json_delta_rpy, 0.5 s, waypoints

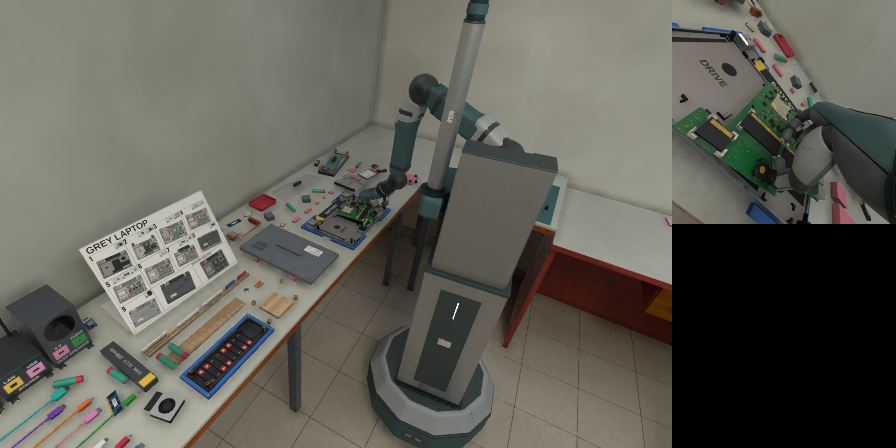R 180 461 835, 16 4 -99, 8 100 5, 17, tips 15 24 108, 21 66 109, 6 45 62. Base. Camera -1135 66 1737, 75 30 -58, 41 -91 5

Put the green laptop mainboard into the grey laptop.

{"arm": {"position": {"x": 0.0, "y": 0.0, "z": -10.0}, "rotation": {"roll": 1.5, "pitch": 5.1, "yaw": -6.4}, "grip": 0.02, "thumb": {"thumb_x": 2.0, "thumb_y": 12.0, "thumb_z": -5.0}, "index": {"index_x": -0.2, "index_y": -15.7, "index_z": -8.3}, "middle": {"middle_x": 0.0, "middle_y": -0.2, "middle_z": 0.2}}}
